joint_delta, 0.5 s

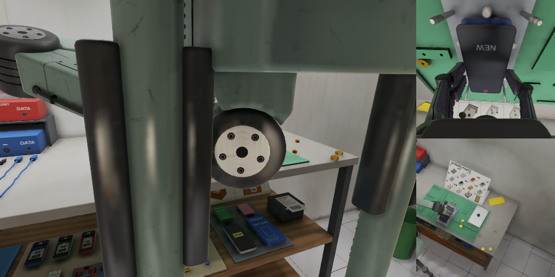R joints -64 106 73 139 85 83 -80, 597 -59 73, 33 -4 -94, -2 100 -5, 73. Torso joints 592. Base. Camera -58 154 284, 90 -33 -28, -34 -94 1

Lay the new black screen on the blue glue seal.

R497489530513531485487497 B500500500
